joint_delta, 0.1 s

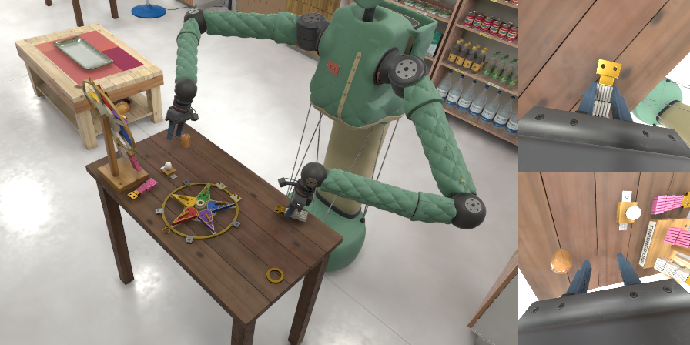R joints 78 63 -89 115 -115 75 -50, 743 -351 108, 29 -5 -96, 93 26 27, 47. L joints 48 57 -64 124 -115 76 3, 628 206 37, 15 -25 -96, -85 -52 0, 27. Torso joints 681. Base. Camera 1505 829 1159, -55 -50 -66, -72 69 8

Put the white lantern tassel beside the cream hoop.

L508456502505462539616498 B500500500
